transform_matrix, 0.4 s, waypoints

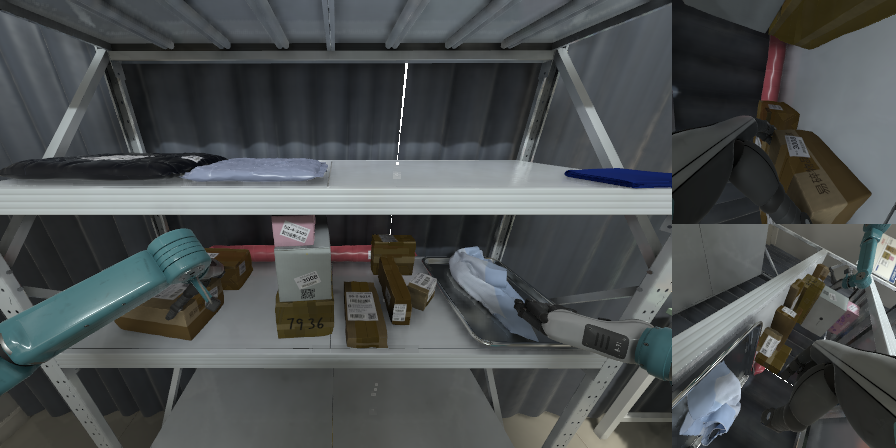R 486 -399 112, 93 -25 -26, 26 97 0, 32, tips 15 14 125, 15 79 125, 7 43 74. L 571 331 73, 8 57 -82, -99 16 2, 96, tips 15 25 117, 21 -113 119, 4 -111 121. Base. Head 0 22. Camera 138 -1 425, 93 0 -37, 0 -100 0
right matrix: -0.253 0.259 0.932 0.486 0.070 0.966 -0.249 -0.399 -0.965 0.002 -0.262 0.112; gripper: 0.032; thumb: 0.015 0.014 0.125; index: 0.015 0.079 0.125; middle: 0.007 0.043 0.074
left matrix: -0.145 -0.986 0.078 0.571 -0.805 0.163 0.570 0.331 -0.575 0.020 -0.818 0.073; gripper: 0.096; thumb: 0.015 0.025 0.117; index: 0.021 -0.113 0.119; middle: 0.004 -0.111 0.121
base: 0.000 0.000 0.000
head: 0.002 0.379

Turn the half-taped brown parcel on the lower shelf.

right matrix: -0.252 0.259 0.932 0.486 0.069 0.966 -0.250 -0.398 -0.965 0.001 -0.261 0.112
left matrix: -0.417 -0.861 0.291 0.519 -0.700 0.508 0.502 0.358 -0.580 0.006 -0.815 0.072; thumb: 0.013 0.013 0.121; index: 0.020 -0.090 0.125; middle: 0.004 -0.100 0.123
